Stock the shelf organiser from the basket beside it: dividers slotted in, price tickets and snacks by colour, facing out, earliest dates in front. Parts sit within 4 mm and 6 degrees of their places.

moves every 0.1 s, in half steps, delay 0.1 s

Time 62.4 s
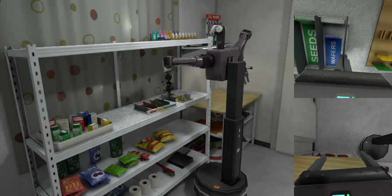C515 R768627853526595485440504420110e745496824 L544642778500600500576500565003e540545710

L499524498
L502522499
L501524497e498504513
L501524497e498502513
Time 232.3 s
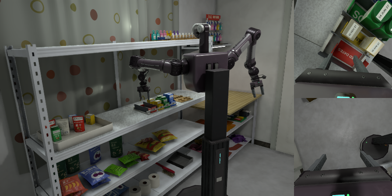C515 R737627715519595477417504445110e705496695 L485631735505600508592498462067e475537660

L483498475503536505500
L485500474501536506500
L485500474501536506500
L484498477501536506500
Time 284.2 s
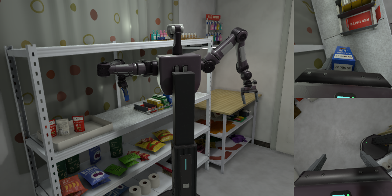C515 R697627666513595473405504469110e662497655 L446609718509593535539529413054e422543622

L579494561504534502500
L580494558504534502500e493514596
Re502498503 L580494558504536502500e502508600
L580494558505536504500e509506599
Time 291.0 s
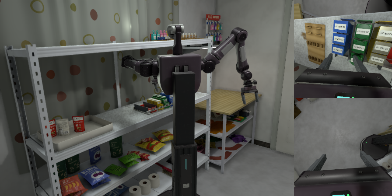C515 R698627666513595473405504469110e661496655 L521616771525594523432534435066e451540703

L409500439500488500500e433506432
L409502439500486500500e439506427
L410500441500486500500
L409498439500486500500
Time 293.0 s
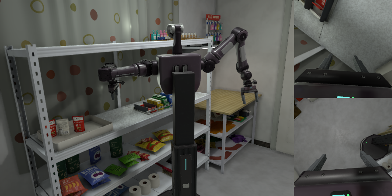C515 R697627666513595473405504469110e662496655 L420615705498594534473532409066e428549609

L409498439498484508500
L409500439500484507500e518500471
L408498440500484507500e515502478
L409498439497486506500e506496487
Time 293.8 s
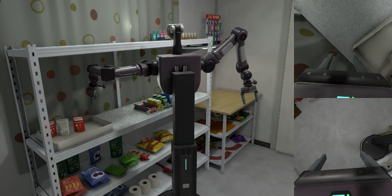C515 R697627666513595473405504469110e662496655 L378615679481594529492528404066e434547599

L429508453492488502500
L453514470493492500500
L479516484494496497500e488504519
L494510494
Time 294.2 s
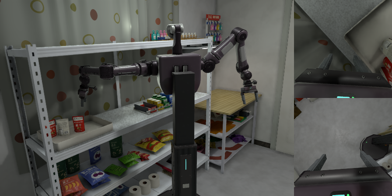C515 R697627666513595473405504469110e662496655 L363617669478595522500523403066e431544603

hold
hold
hold
hold
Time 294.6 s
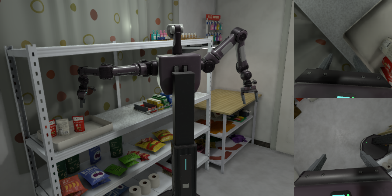C515 R697627666513595473405504469110e662496655 L362618668479596520501521402066e430545604

hold
L504498500
hold
hold
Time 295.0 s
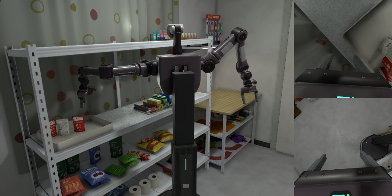C515 R697627666513595473405504469110e662496655 L363618668478596520501521402066e430545604

hold
B500502503
B498508516
B494517534
B491525549
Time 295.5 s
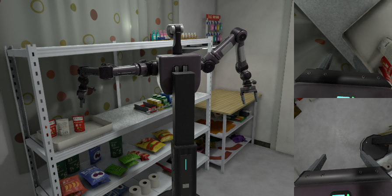C515 R696628668513595473406503467110e660496657 L362618665478595520503521402066e429545601

B490530557
B491530558
B492527551
B494519537
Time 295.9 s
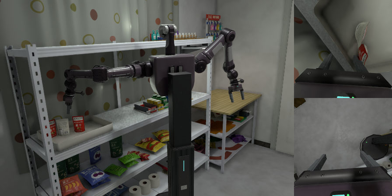C515 R675627685518595476412504452110e643496668 L346619626475596516519521404066e425545575

B497509519
hold
hold
hold
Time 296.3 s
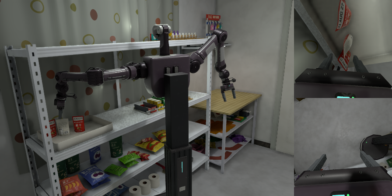C515 R666627691519595477416504446110e635497673 L342618608474595515526521406066e425545563

hold
hold
hold
hold
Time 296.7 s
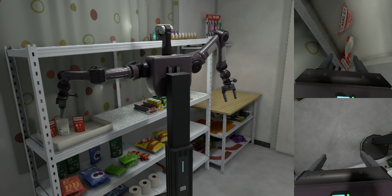C515 R667627692519595477416504446110e635496673 L343618610474595514525521406066e424545564

hold
hold
L505496501500500500465
L502498499
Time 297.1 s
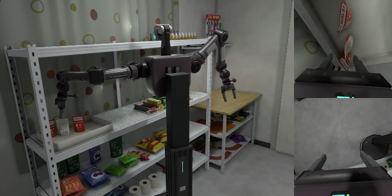C515 R667627692519595477416504446110e635496673 L342618609474596514526521406066e424545564

hold
hold
hold
hold
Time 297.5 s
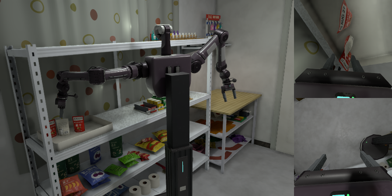C515 R667627692519595477416504446110e635496673 L342618609474596514526521406044e424545564

hold
hold
hold
hold
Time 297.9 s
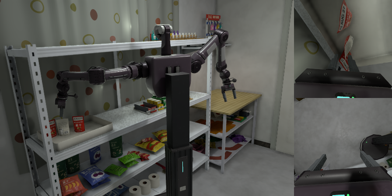C515 R667627692519595477416504446110e635496673 L342618609474596514526521406031e424545564

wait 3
L502498496
hold
hold
L502500499
L502504499499500498500
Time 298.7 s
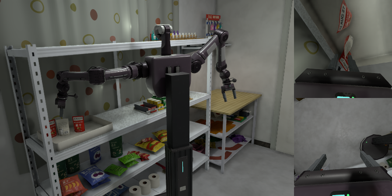C515 R667627692519595477416504446110e635496673 L342618609474596514526521406031e424545564

L502510499497500495500e487488514
L502520496493498488500e477480525
L502532496490498483500e464484542
L503550498488498479500e458488552
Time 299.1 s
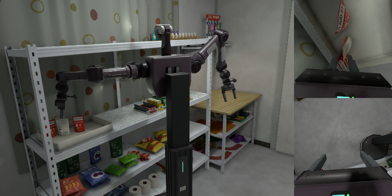C515 R667627692519595477416504446110e635497673 L343622609481598510528516405031e421543567

L502562499487498477500e452506565
L502560499488500479500
L502550499491500484500
L502534496495500491500
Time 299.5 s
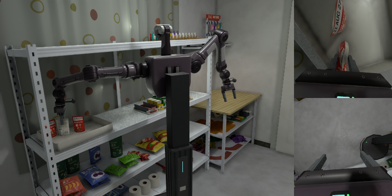C515 R667627692519595477416504446110e635497673 L343635609497600501530502405031e412544581

L502520496498500497500
L505508497
L503500498
hold
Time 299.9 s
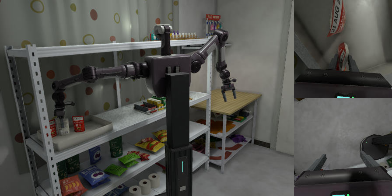C515 R667627692519595477416504446110e635496673 L343639609500600500530500405031e409546586

hold
hold
hold
L502498499500500500497
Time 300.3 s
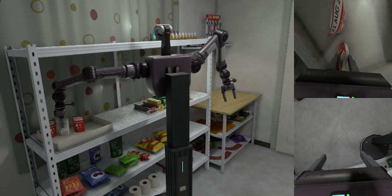C515 R667627692519595477416504446110e635496673 L343639609500600500530500405031e409546586

hold
hold
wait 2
L503498498500500500497
hold
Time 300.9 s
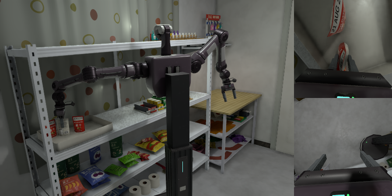C515 R667627692519595477416504446110e635496673 L343639609500600500530500405028e409546586

L502498499500500500497
hold
L502498499500500500497
hold
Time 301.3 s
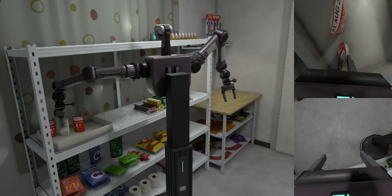C515 R667627692519595477416504446110e635496673 L343639609500600499530500405023e409546586

L503498498501500502497
hold
L502498499500500500497
hold
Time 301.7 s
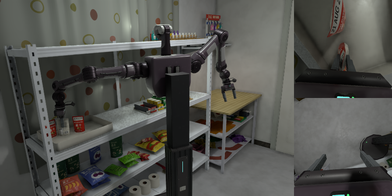C515 R667627692519595477416504446110e635496673 L343639609499600500530500405018e409545585

L502498499500500500497
hold
hold
L503498498500500500497
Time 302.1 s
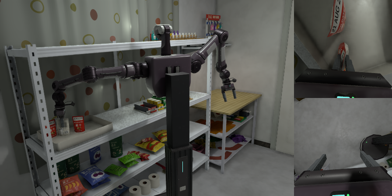C515 R667627692519595477416504446110e635496673 L343639609500600500530500405014e409546586

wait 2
L502498499
hold
L502492499501500502500
L503480498502500503500
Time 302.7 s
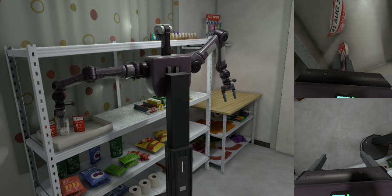C515 R667627692519595477416504446110e635496673 L343640609500600499530500405012e409546586

L507458496505500509500
L509438495510500517500
L512424493514500524500
L514418492515500526500
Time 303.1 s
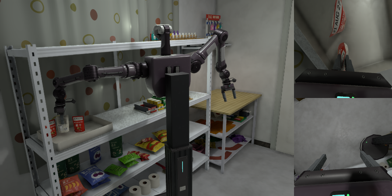C515 R666627692519595477416504446110e635496673 L343631608492600504530506405012e414542577

L512418493515500526500e564490431
L510418497517502525500e565502437
L516424507516506523500
L525432520515512522500
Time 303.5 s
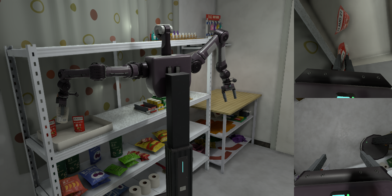C515 R667627692519595477416504446110e635496673 L345613607472595515526523406012e428540561

L537448541510522517500
L548472560503530510500
L554490573499534505500
L553498576496536505500e495506503
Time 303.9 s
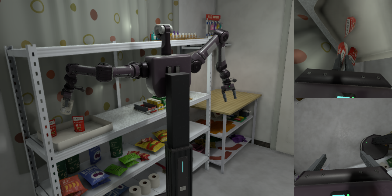C515 R667627692519595477416504446110e635496673 L353602616464589527508532405012e438540554

L553500576495538503500e490508503
L555500575497538502500
L557500571498536504500
L558498568498536504500
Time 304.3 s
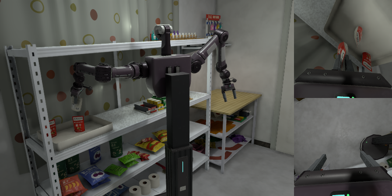C515 R667627692519595477416504446110e635497673 L365602633470589533480528406012e436540555

L559498566498536504500
L560498565498536504500e478506515
L560498565498536504500e475510517
L560498565500536504500
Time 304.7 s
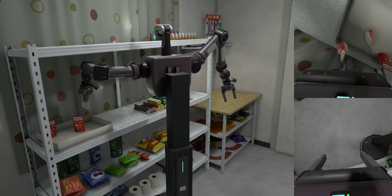C515 R667627692519595477416504446110e635496673 L378602648477589538454525415012e432540558

L561498562500536504500
L563498558498536504500
L565500557498538504500
L565498557500538504500
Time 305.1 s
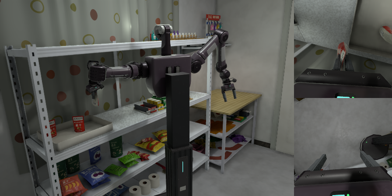C515 R667627692519595477416504446110e635497673 L392602662485589542431522431012e426541563

L567498556502536503500e468512537
L568498553499536503500
L568498551499536503500
L570500550500536504500
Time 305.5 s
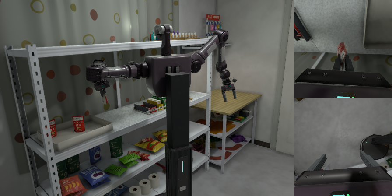C515 R667627692519595477416504446110e635496673 L407602676495589545414519453012e418542571

L572498549502536503500
L573498546502536503500
L573498543502536503500
L575498542502536503500
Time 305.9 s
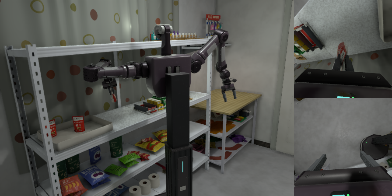C515 R667627692519595477416504446110e635496673 L423602687505589545404516479012e410544583

L577498541502536503500
L577498541502536503500
L579498540502538503500
L581498536502536503500
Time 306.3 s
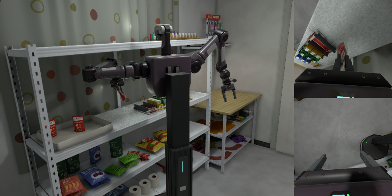C515 R667627692519595477416504446110e635496673 L440602697515589543401513507012e404547598

L582498534501536502500e487508590
L582498534501536502500e495504591
L581498532501536502500
L583500528500536500500
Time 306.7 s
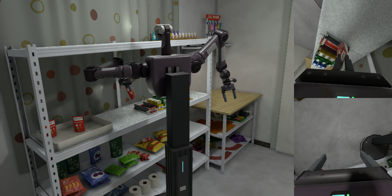C515 R667627692519595477416504446110e635496673 L458602706525589538407511535012e401549618

L586498529502536499500e512496590
L588498525504536502500e519484588
L589500523507534508500e526486593
Re501500502 L590508520509532511500e535478593
